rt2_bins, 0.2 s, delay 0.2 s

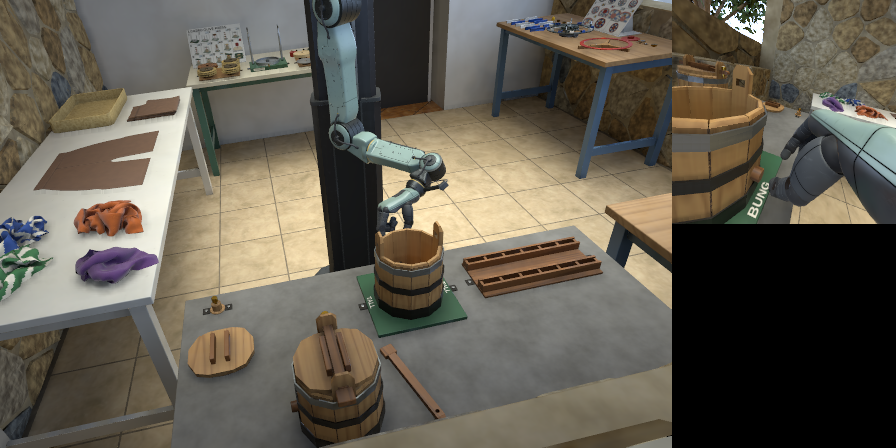R 451 133 100, 49 -11 -86, 23 -94 26, 20, tips 20 29 149, 20 83 150, 8 53 89, -13 48 80. Base. Camera 1584 55 935, -83 -7 -56, -3 100 -8

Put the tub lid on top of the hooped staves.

0 141 107 130 126 142 135 213 128 128 128 128 128 128 128 128 128 128 128 128 128 128 128
